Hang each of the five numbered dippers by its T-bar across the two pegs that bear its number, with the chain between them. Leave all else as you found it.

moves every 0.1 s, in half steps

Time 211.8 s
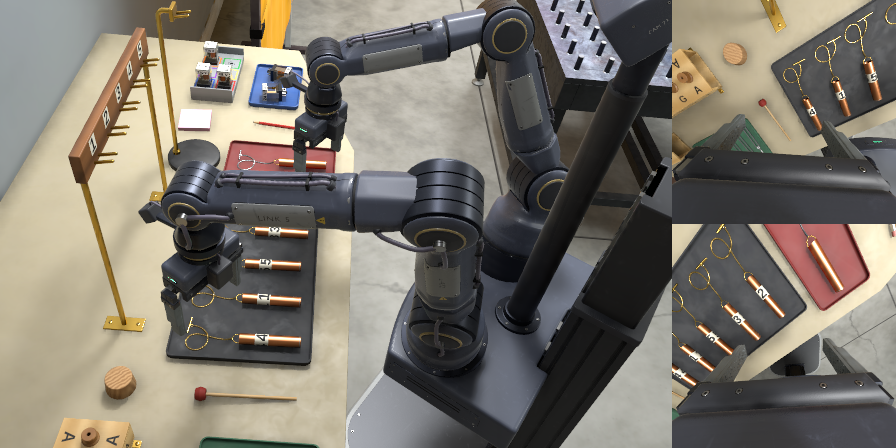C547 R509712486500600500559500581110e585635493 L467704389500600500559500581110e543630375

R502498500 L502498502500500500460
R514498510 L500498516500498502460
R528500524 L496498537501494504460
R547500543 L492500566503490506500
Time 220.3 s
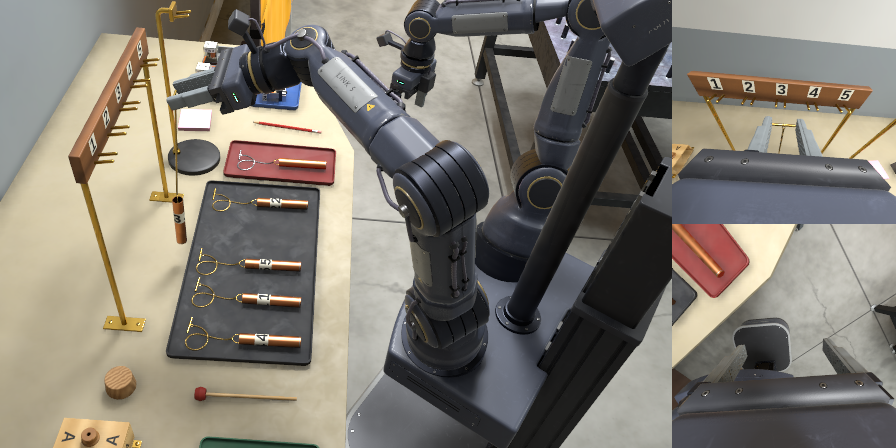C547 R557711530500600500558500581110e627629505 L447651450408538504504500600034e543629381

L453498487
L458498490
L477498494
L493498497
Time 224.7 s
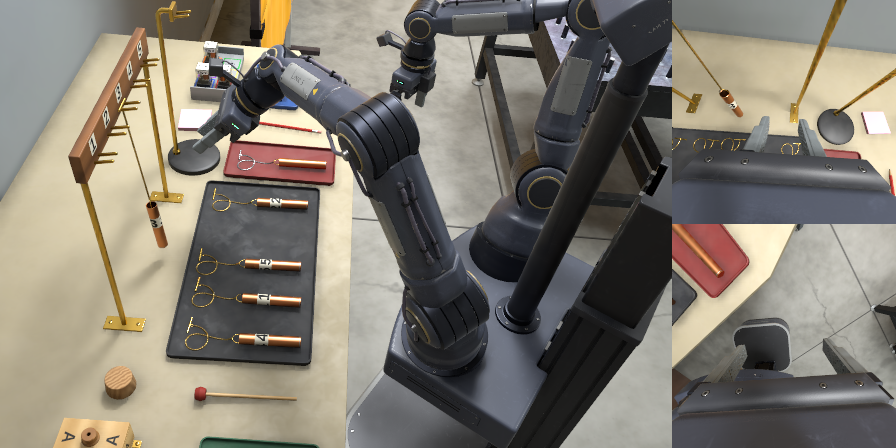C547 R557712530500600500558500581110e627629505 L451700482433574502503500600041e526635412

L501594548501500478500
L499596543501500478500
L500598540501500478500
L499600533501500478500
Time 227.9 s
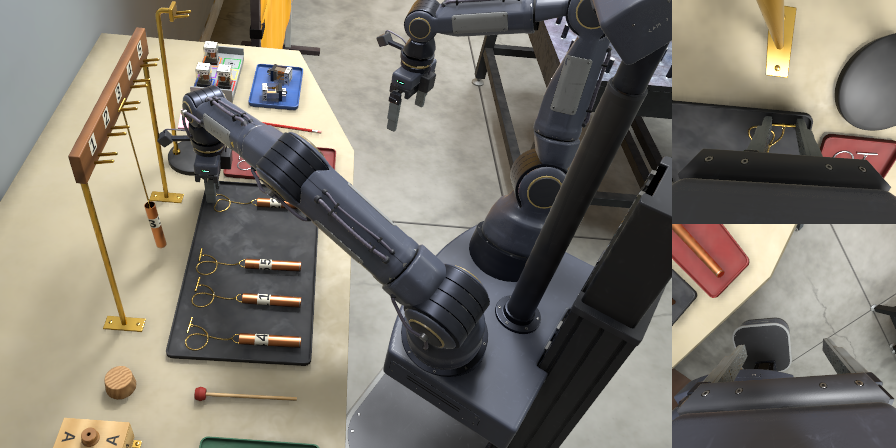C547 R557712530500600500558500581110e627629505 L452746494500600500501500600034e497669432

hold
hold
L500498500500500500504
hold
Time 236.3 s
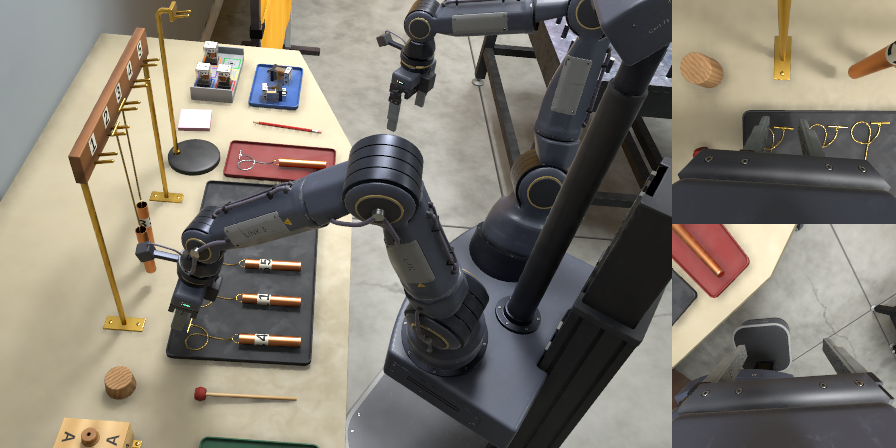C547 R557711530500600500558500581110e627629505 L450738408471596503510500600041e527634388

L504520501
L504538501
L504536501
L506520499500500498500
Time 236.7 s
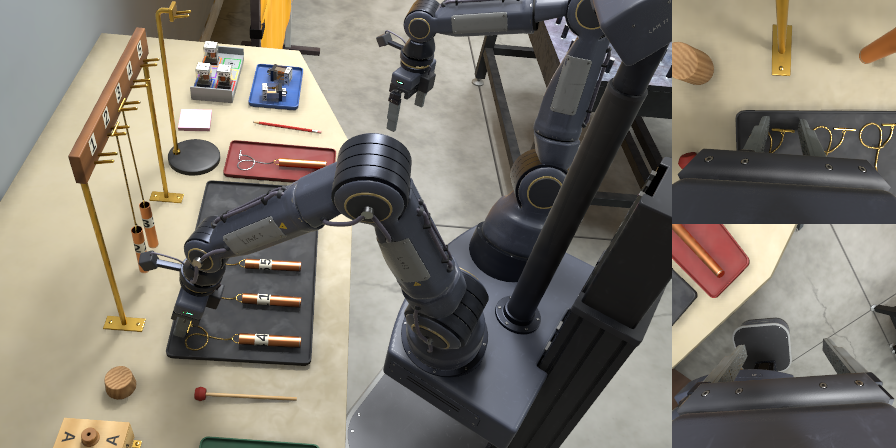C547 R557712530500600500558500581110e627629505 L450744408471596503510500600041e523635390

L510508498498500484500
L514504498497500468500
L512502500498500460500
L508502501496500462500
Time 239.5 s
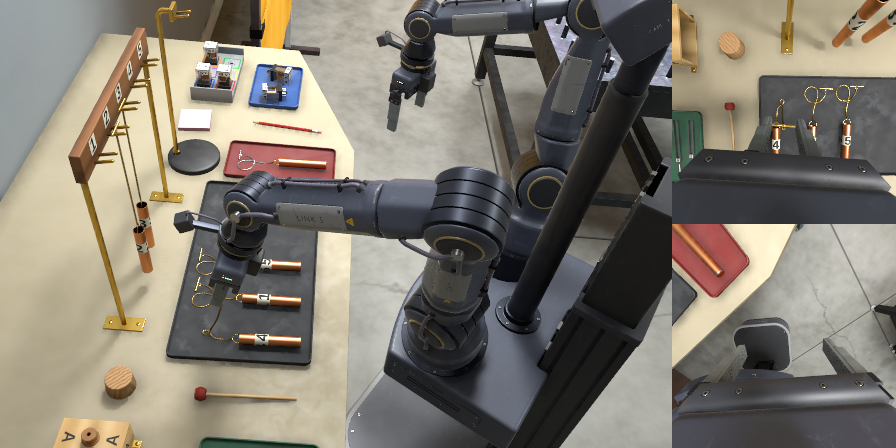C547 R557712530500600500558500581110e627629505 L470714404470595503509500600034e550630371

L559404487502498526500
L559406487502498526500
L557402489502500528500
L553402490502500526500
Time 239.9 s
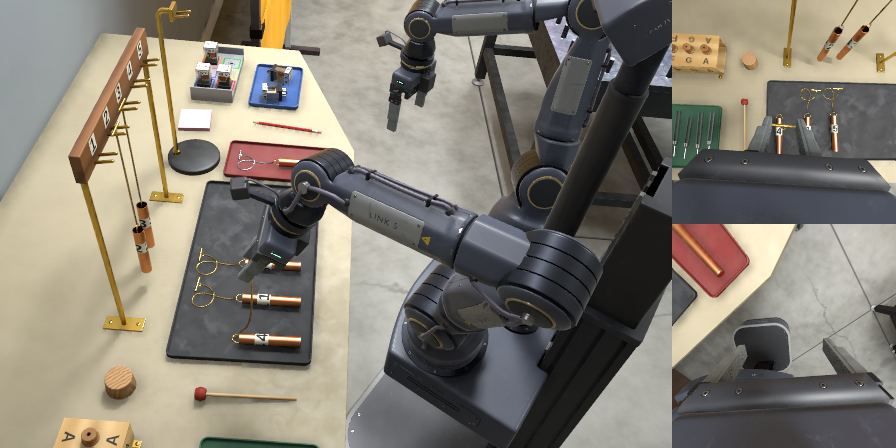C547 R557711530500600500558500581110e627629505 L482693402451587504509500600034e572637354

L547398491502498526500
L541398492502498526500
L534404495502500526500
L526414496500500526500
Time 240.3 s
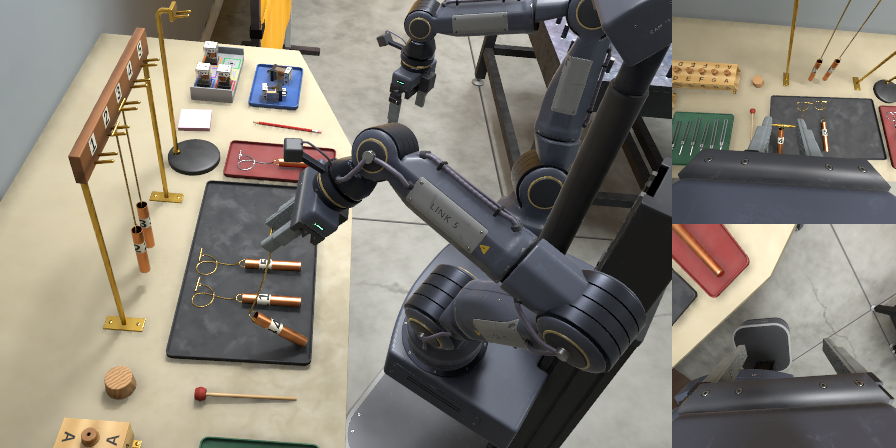C547 R557711530500600500558500581110e627629505 L490673400435576505508500600034e584645347

L516422498500498528500e524520486
L506430501502498526500
L500440512503500520500
L494448523502500514500
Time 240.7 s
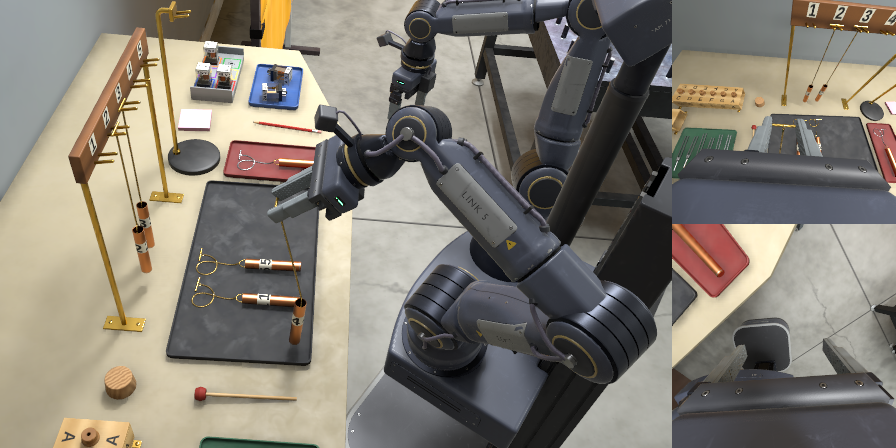C547 R557711530500600500558500581110e627629505 L491659402423564506507500600034e588648345

L483460535500500510500
L468470543500500510500
L451480552502498512500
L441486560502498512500
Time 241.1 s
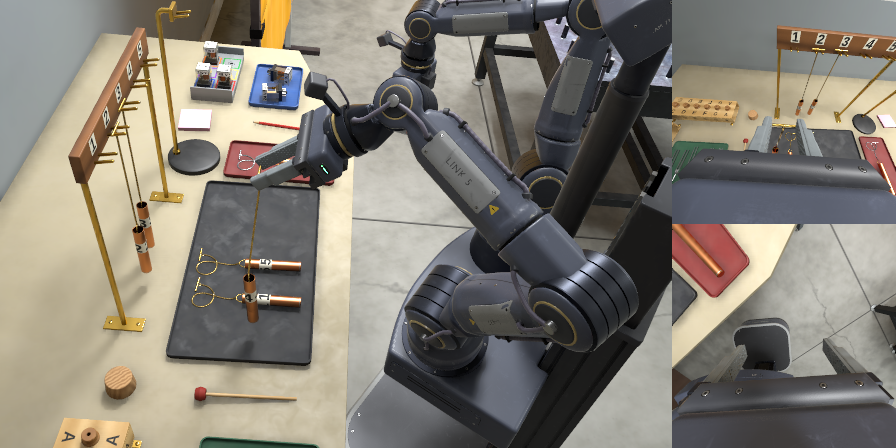C547 R557711530500600500558500581110e627629505 L485653410419559505506500600034e582641351

L436492571500500510500
L436496581500500510500
L445498588502500512500
L454498594502500512500
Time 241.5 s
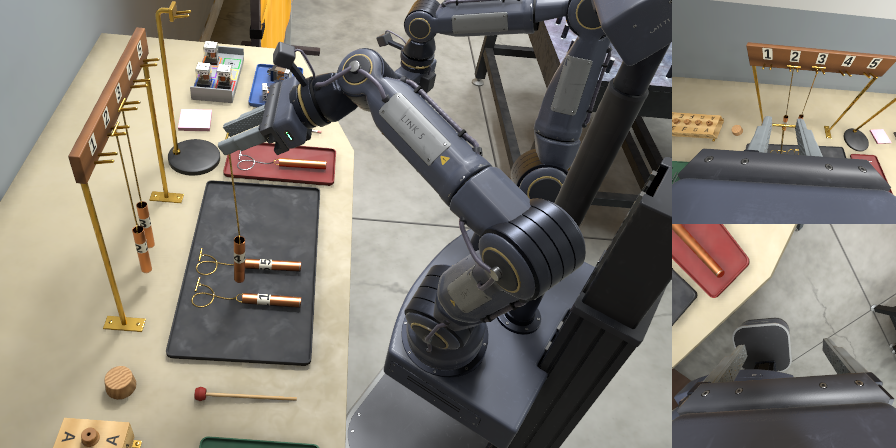C547 R557711530500600500558500581110e627629505 L471652427415553504505500600034e567633362

L462498595502500512500
L468498592502500512500
L463498585500500512500
L453498576500500512500
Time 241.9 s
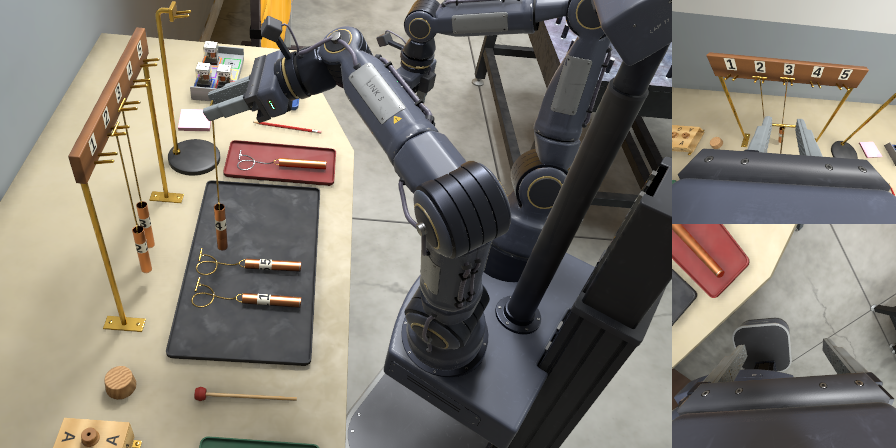C547 R557712530500600500558500581110e627629505 L463652446411546504505500600034e548630373

L438498568502500512500
L426498558502500512500
L420498547500500510500
L421498541500500510500
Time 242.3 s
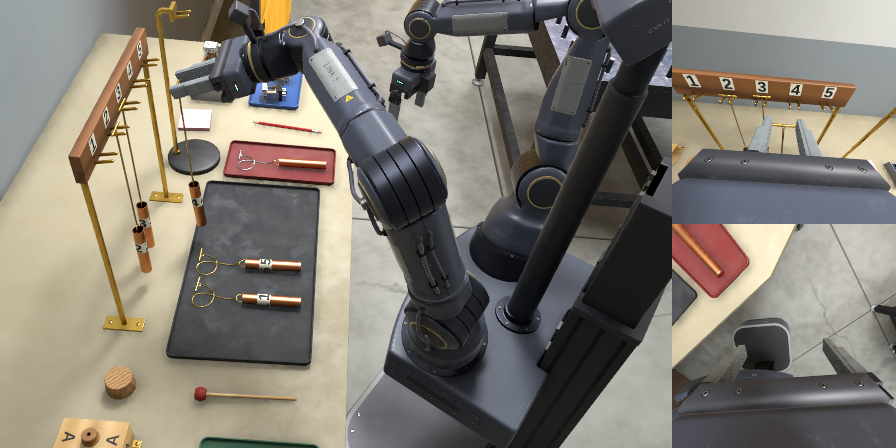C547 R557712530500600500558500581110e627629505 L445652461408539504504500600034e532632385

L430498531
L441498521
L455498509
L466502501
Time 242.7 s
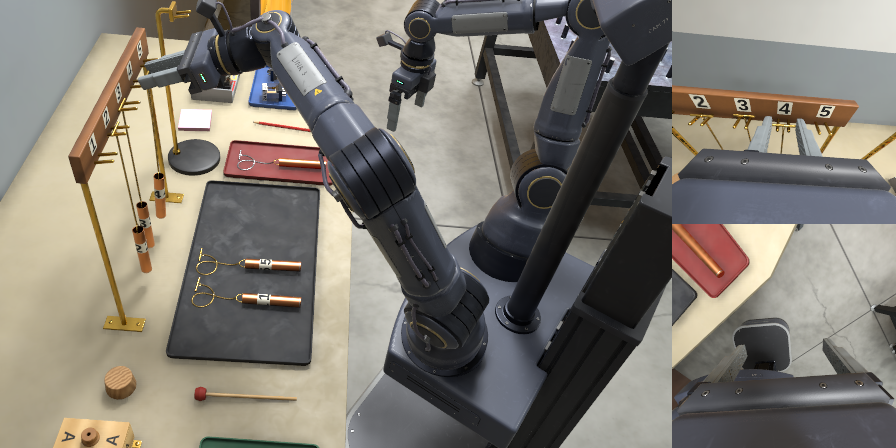C547 R557712530500600500558500581110e627629505 L434653465407537504504500600034e523635393

L478506499500500502500
L488510498
L498506498
hold
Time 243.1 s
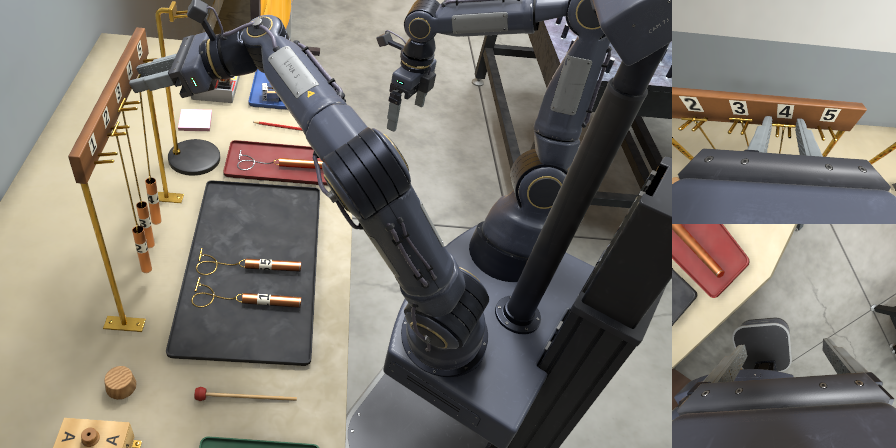C547 R557711530500600500558500581110e627629505 L431654465407536504504500600034e522636393

hold
hold
L502498498500500500510
L502498498500500500507
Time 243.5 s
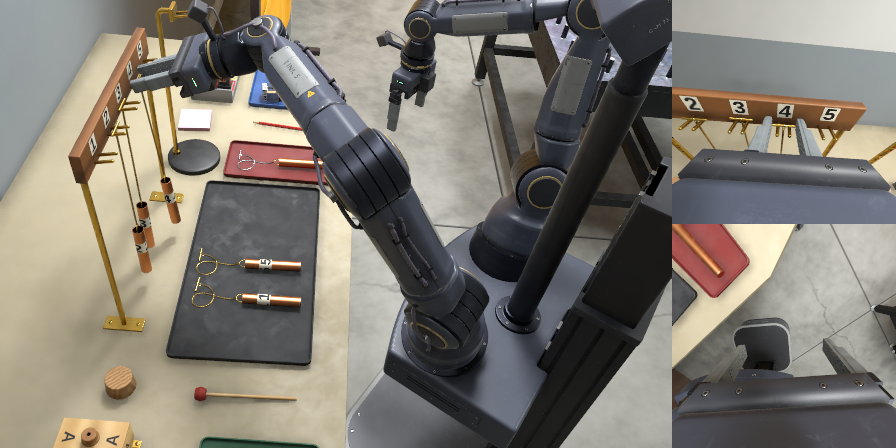C547 R557712530500600500558500581110e627629505 L431655465407536504504500600034e522636393

hold
hold
hold
hold
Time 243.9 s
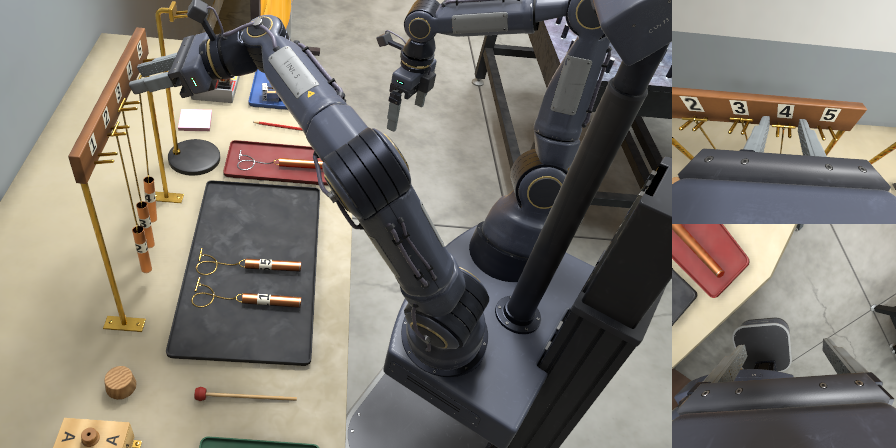C547 R557712530500600500558500581110e627629505 L431654465407536504504500600041e522636393

hold
hold
L506500499
L524502496499500496500
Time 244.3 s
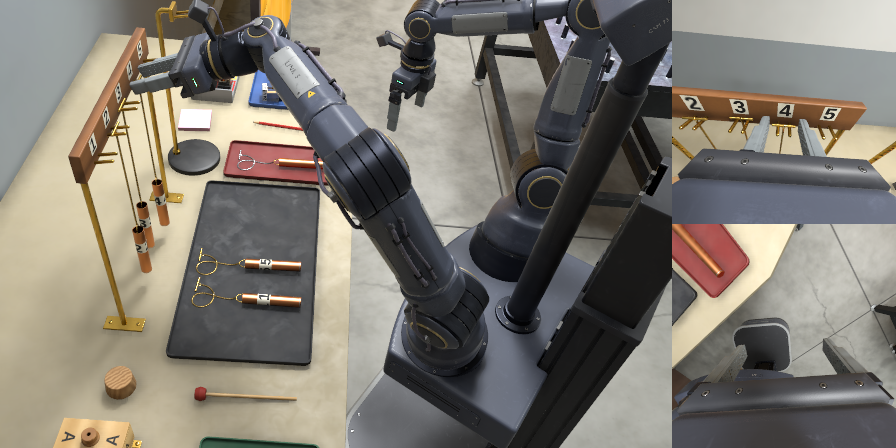C547 R557712530500600500558500581110e627629505 L431655465407537504504500600041e522636393

L545510493501500492500
L563532488500500486500
L570560481499498482500
L561582474501498480500
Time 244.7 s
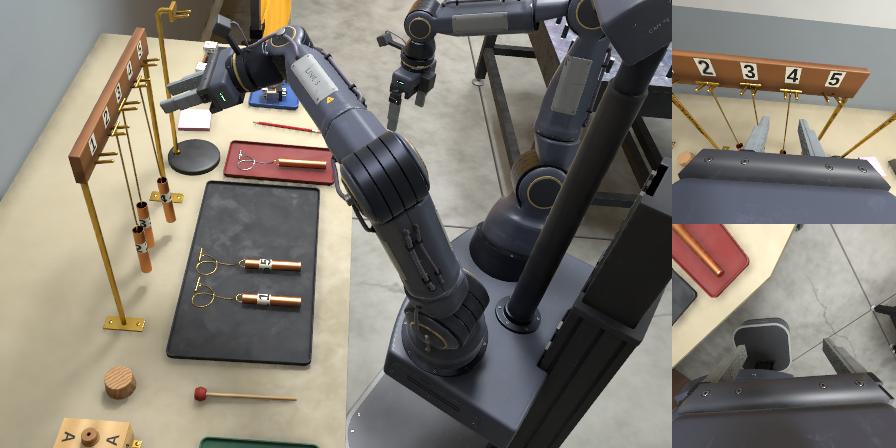C547 R557711530500600500558500581110e627629505 L444664462411546503504500600041e527633389

L544596471501498478500
L528604471499498478500
L518604475499498478500
L512606476501498478500
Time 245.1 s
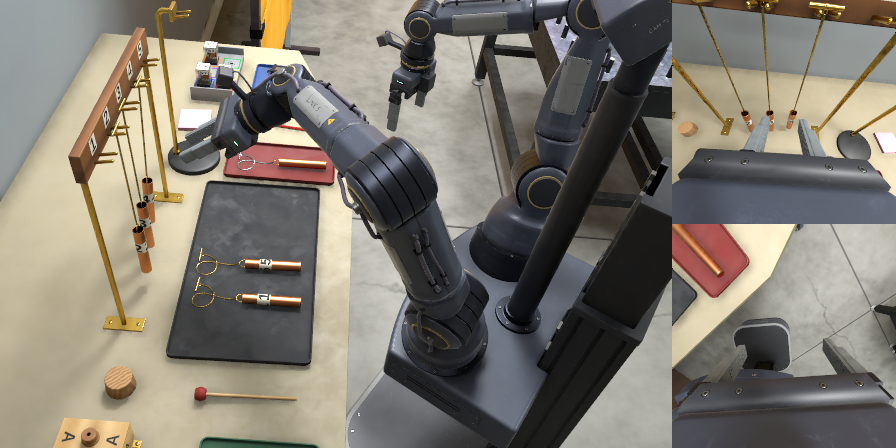C547 R557712530500600500558500581110e627629505 L450686457420560502502500600041e529633386

L506604477501498478500
L503606479499500480500
L501608482499500480500
L499606482501498480500
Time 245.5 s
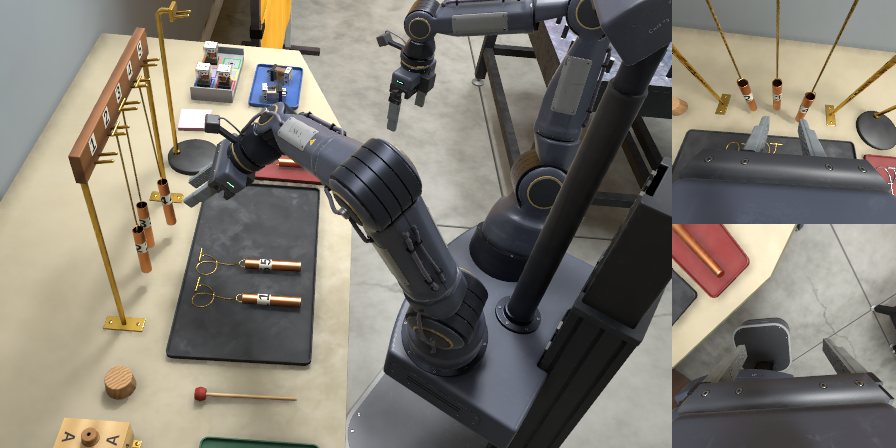C547 R557711530500600500558500581110e627629505 L450709452430571501502500600041e524635387

L500608484501498478500
L498604488499500480500e450530514
L496600490499500480500
L499584492500498484500
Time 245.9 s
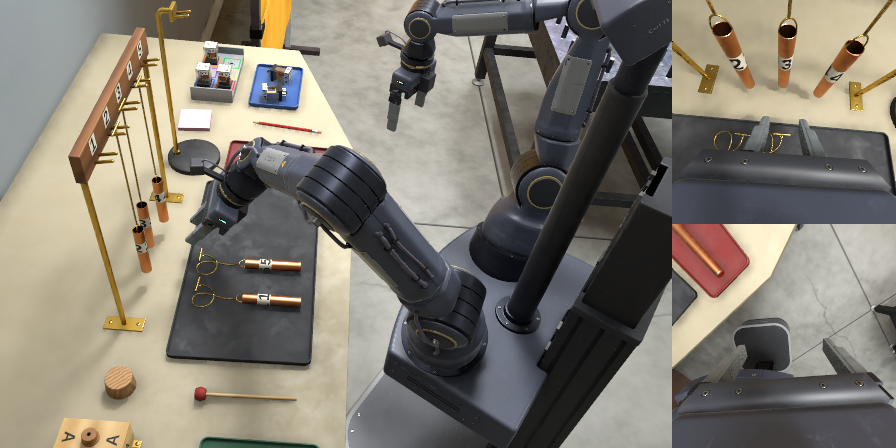C547 R557712530500600500558500581110e627629505 L449732450441581500501500600041e514641391

L499560496500498488500
L502530500
hold
L502498500
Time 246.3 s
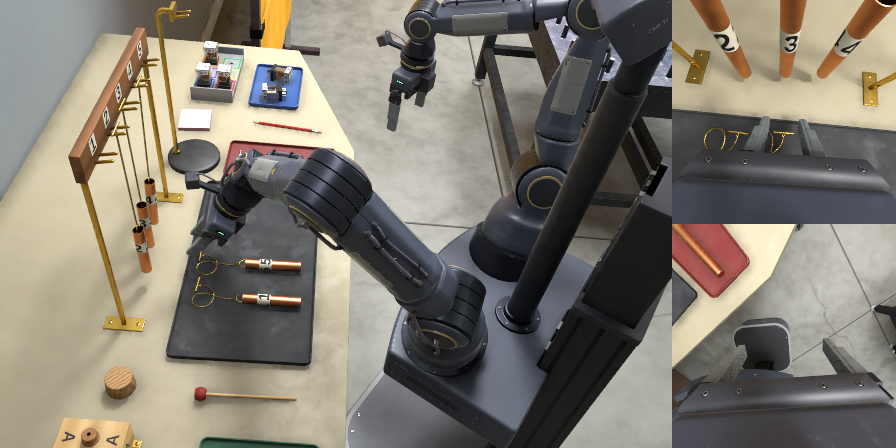C547 R557711530500600500558500581110e627629505 L449738450444583500500500600041e510644392

hold
hold
hold
L500518500501502496500
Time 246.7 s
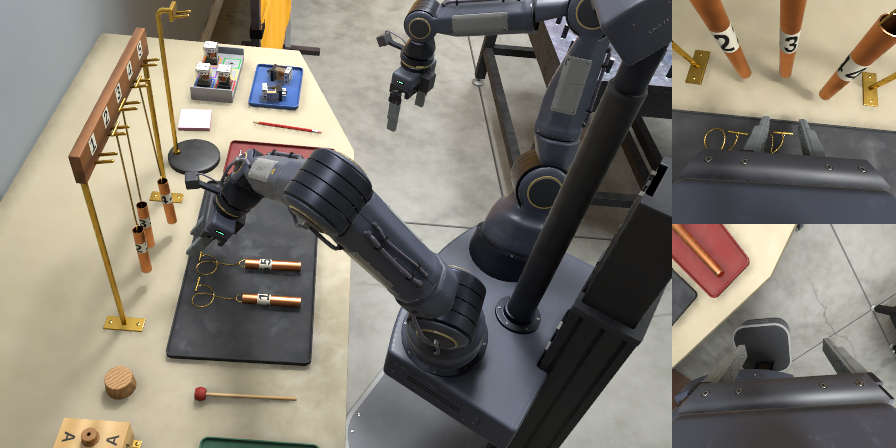C547 R557711530500600500558500581110e627629505 L449738450444583500500500600041e510644392

L500536500501502492500
L500536500
L504520499499500496500
L510508498500500486500
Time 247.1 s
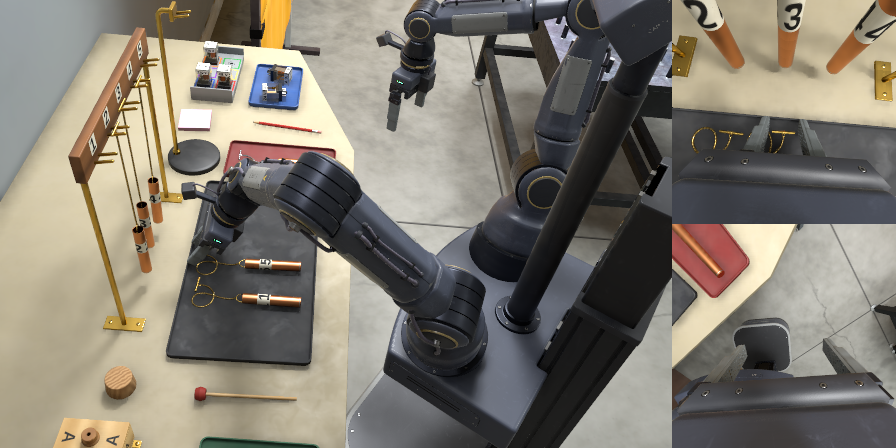C547 R557712530500600500558500581110e627629505 L449744450448586500501500600041e507647394

L514502498500500472500
L514502500500500464500
L510502500500500462500
L506502499500500464500
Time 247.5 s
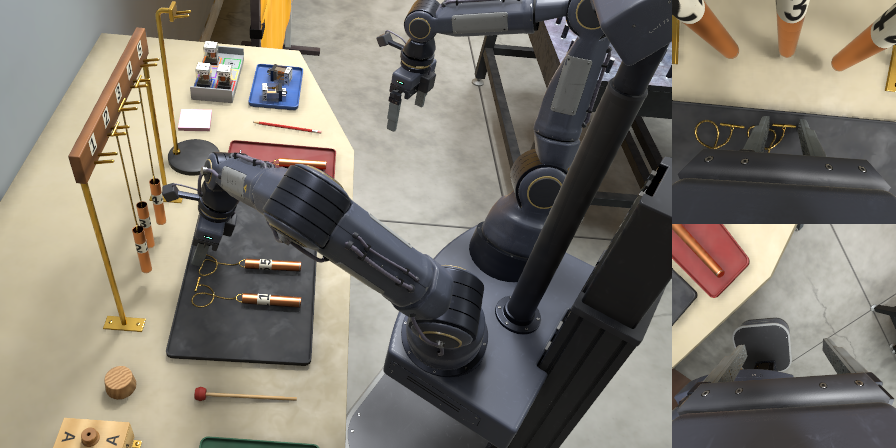C547 R557711530500600500558500581110e627629505 L451745450470595500501500600041e503650391

L504502499500500464500
L502502500500500462500
L500502500499500466500
L502502500499500480500
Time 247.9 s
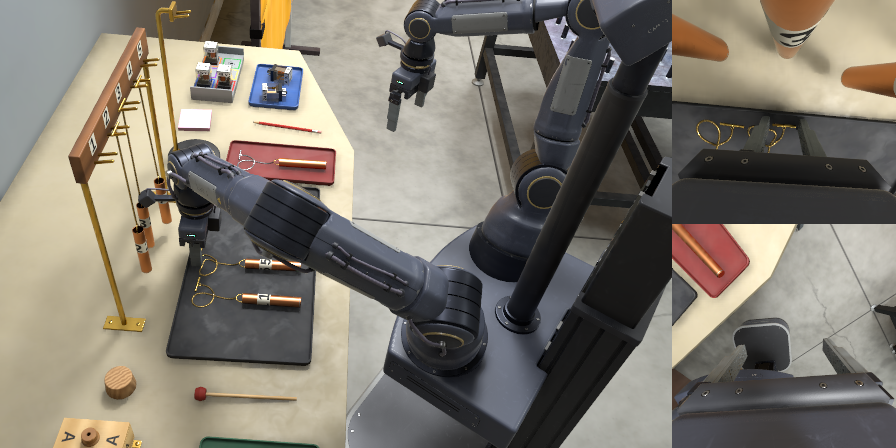C547 R557712530500600500558500581110e627629505 L451746450498600500501500600041e497657392

L502500500501500492500
hold
L502498498500500500494
hold
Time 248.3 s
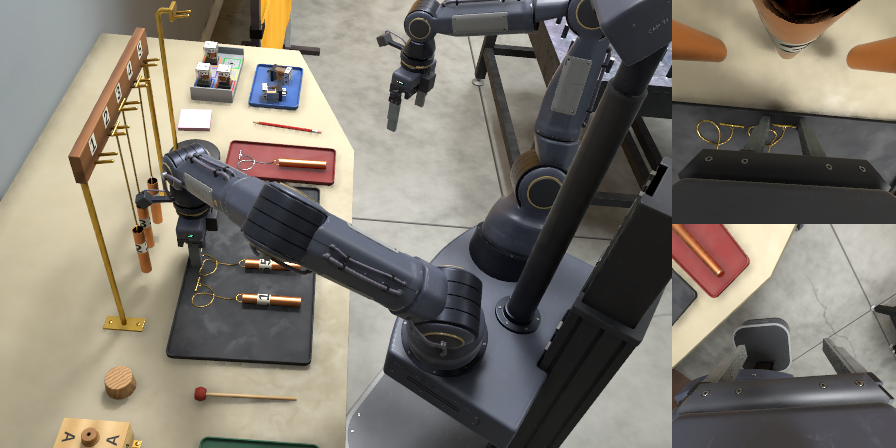C547 R557711530500600500558500581110e627629505 L451746450500600500501500600041e496659392

hold
hold
L502500500500500502494
hold
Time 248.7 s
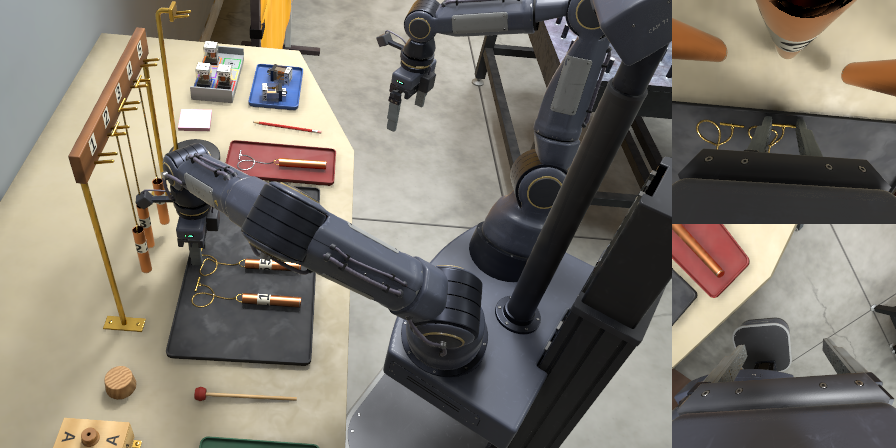C547 R557711530500600500558500581110e627629505 L451746450499600500501500600034e496659392

L502500500500500500500
hold
hold
L502500500500500500504
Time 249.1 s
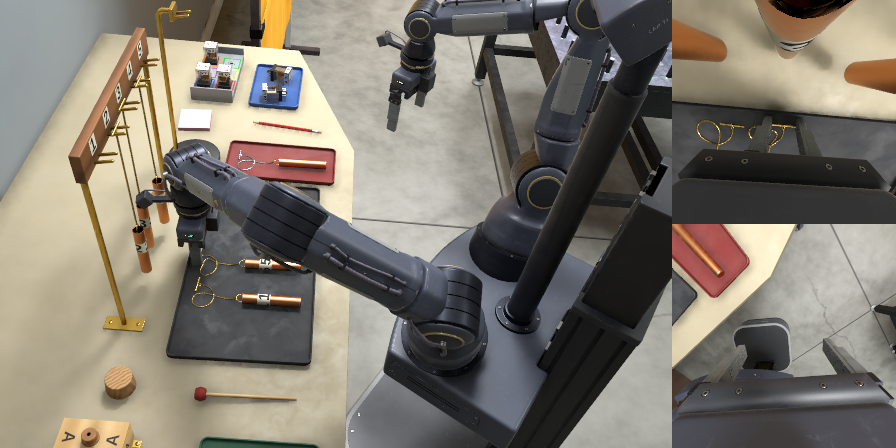C547 R557711530500600500558500581110e627629505 L451746450500600500501500600034e496659392

hold
L506486499500500502500e503498493
L512464498501500506500
L526436496500500514500
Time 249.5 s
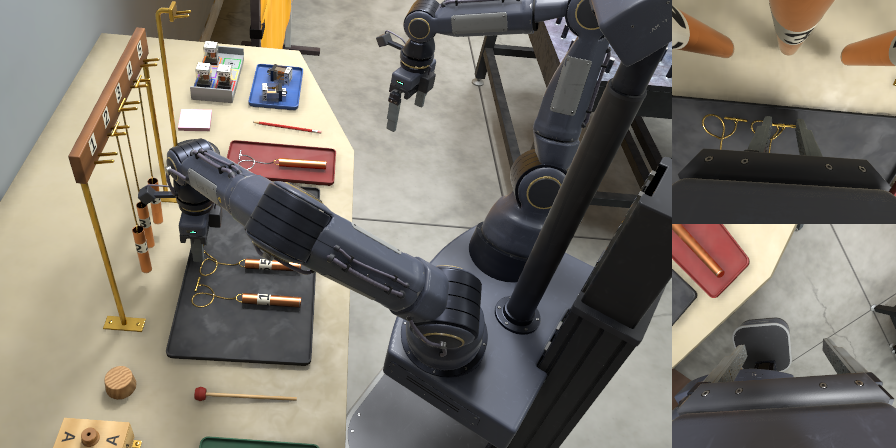C547 R557712530500600500558500581110e627629505 L453741450497600500501500600034e497657391

L542416495499500522500
L553406492500500526500
L557406489500500526500
L559404491500500526500
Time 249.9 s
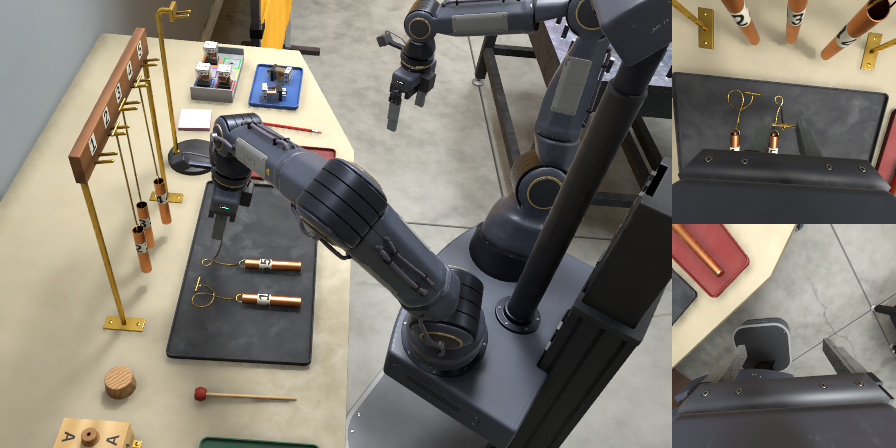C547 R557711530500600500558500581110e627629505 L464722448477597500501500600034e514642385

L559404491500502526500
L559404491500502526500
L559406491500500526500
L559404491500500528500
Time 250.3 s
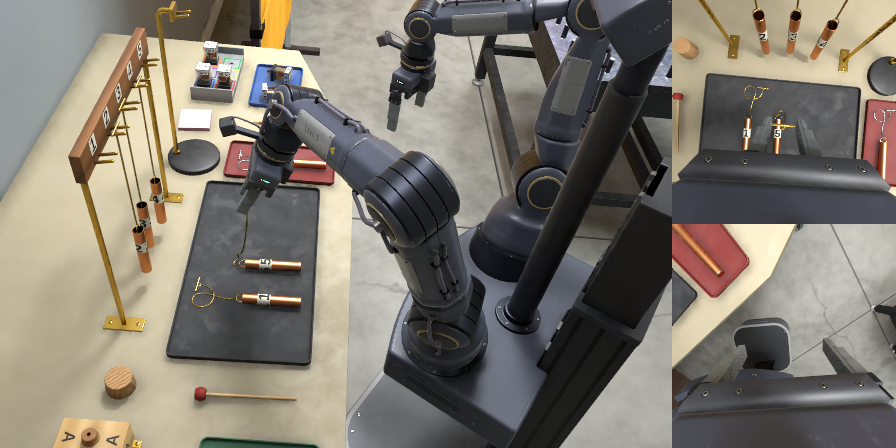C547 R557712530500600500558500581110e627629505 L475704447461592501502500600034e534632379

L555402489500500526500
L549398490500500526500
L543400493500500526500
L540400494500500528500
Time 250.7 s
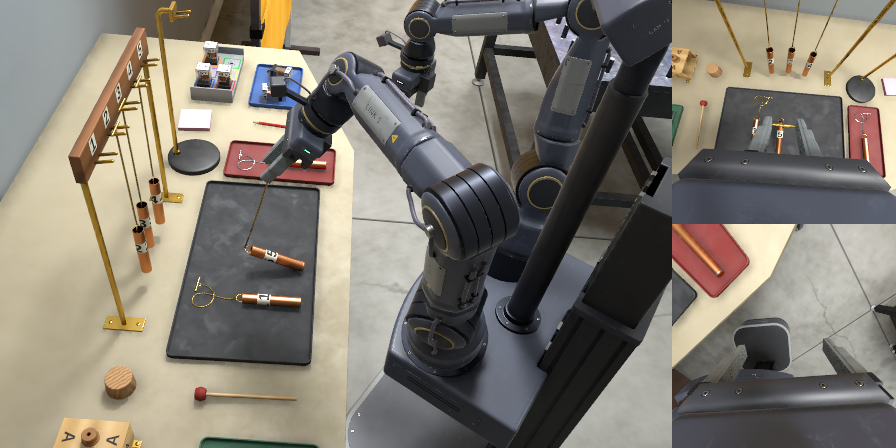C547 R557712530500600500558500581110e627629505 L486680445441581502502500600034e550630372

L532410495500500526500
L522418497500500528500e534500487
L510430496500500526500
L502434502500500524500
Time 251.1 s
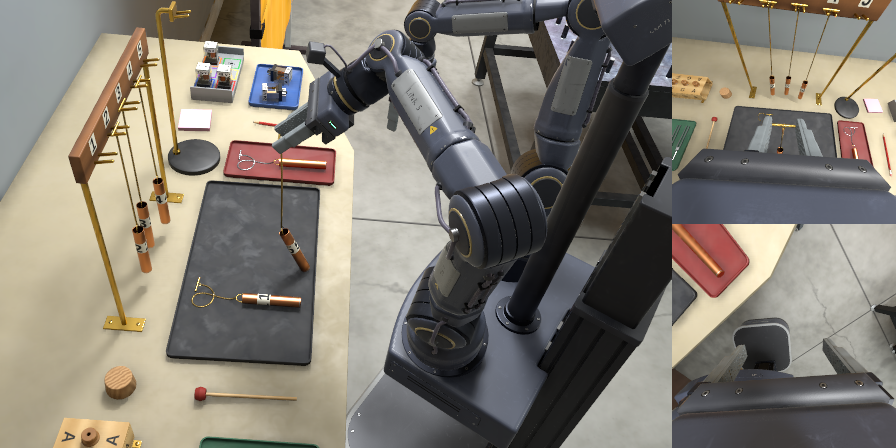C547 R557711530500600500558500581110e627629505 L490665444428569502502500600034e558630369

L498442510501502518500
L486454516500502514500
L471466521500500512500
L456476527500500512500
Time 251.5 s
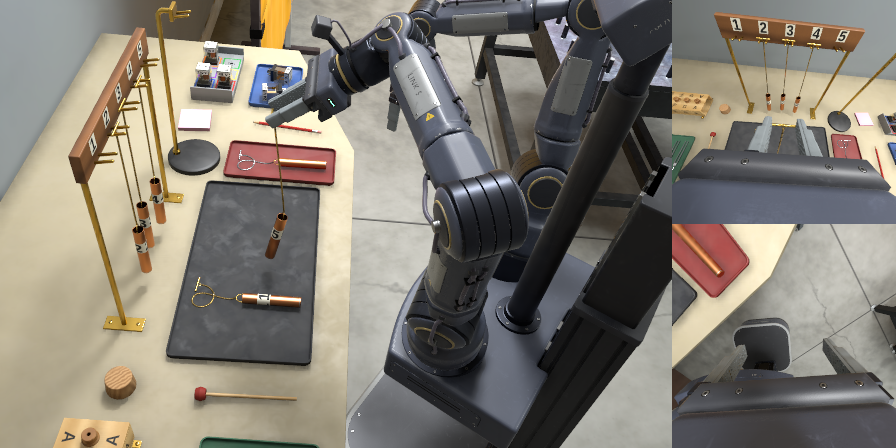C547 R557711530500600500558500581110e627629505 L485654448420559502503500600034e553630371

L439482536500500512500
L430488541500502512500
L421494549502502512500
L425498554502502512500
